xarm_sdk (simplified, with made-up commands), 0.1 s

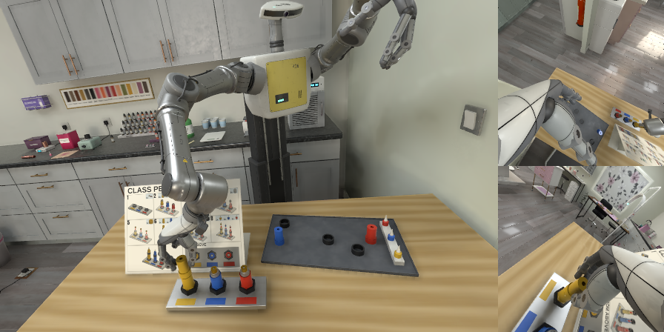R 552 -685 114, -1 0 -100, -52 -86 0, 29, tips 15 27 134, 27 72 135, 7 72 135, -11 47 60. L 695 -204 586, -43 -54 -73, -79 -17 59, 104, tips 9 10 133, 25 -112 135, 6 -113 135, -11 -113 131. Base. Camera 1109 -708 593, -83 38 -40, 46 88 -12
right.set_servo_cartesian([552.3, -684.6, 114.1, 179.8, 0.3, -31.1])
right.set_gripper_position(239)
right.move_thumb(14.7, 27.0, 133.9)
right.move_index(26.6, 72.2, 135.4)
right.move_middle(6.8, 72.5, 135.3)
right.move_ring(-10.9, 47.0, 60.4)
left.set_servo_cartesian([694.5, -204.2, 585.6, 141.1, -20.6, -62.1])
left.set_gripper_position(850)
left.move_thumb(8.8, 9.9, 133.1)
left.move_index(24.9, -112.5, 134.8)
left.move_middle(6.5, -112.5, 135.3)
left.move_ring(-11.4, -113.2, 131.3)
base.move(0.0, 0.0, 0.0)

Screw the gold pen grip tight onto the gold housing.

right.set_servo_cartesian([552.5, -684.6, 115.5, 180.0, 0.1, -4.6])
right.move_thumb(14.7, 28.2, 133.9)
right.move_index(25.6, 73.7, 135.4)
right.move_middle(6.7, 73.7, 135.3)
right.move_ring(-10.8, 43.7, 67.8)
left.set_servo_cartesian([693.3, -203.9, 586.3, 141.2, -20.7, -62.1])
